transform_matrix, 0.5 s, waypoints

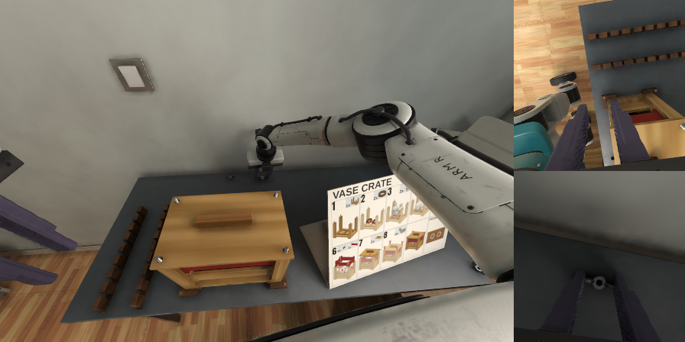R 641 -147 17, 24 -2 -97, -7 -100 0, 39. L 281 240 328, 0 0 -100, 99 -14 0, 30. Base. Head -12 46. Camera 149 -17 580, 68 -15 -72, -21 -98 0
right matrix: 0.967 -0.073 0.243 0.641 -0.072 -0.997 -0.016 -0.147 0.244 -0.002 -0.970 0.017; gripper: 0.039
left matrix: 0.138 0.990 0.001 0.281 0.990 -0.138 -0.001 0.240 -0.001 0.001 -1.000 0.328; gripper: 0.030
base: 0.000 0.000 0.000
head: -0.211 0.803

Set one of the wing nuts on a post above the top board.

right matrix: 0.967 -0.073 0.243 0.640 -0.072 -0.997 -0.016 -0.146 0.244 -0.002 -0.970 0.043; gripper: 0.027
left matrix: 0.137 0.991 0.000 0.280 0.991 -0.137 0.000 0.267 0.000 0.000 -1.000 0.328
